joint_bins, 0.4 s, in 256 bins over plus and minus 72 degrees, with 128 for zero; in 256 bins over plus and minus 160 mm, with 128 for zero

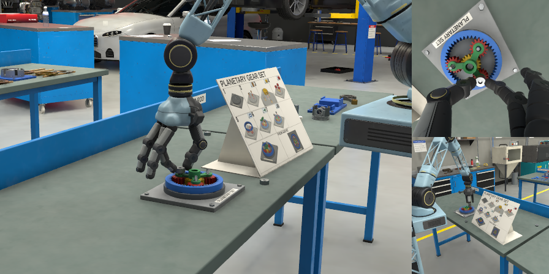R joints -36 36 -1 114 -1 31 -27, 549 340 936, 0 -2 -100, 45 89 -2, 17, tips 0 -21 175, 30 94 176, 0 19 178, -30 94 176. Torso joints 566. Camera -345 1546 1351, 55 -81 -22, -82 -57 3

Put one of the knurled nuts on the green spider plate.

126 128 126 128 131 128 128 3 128 128 128 128 128 128 128 126 127 128 128 128 128
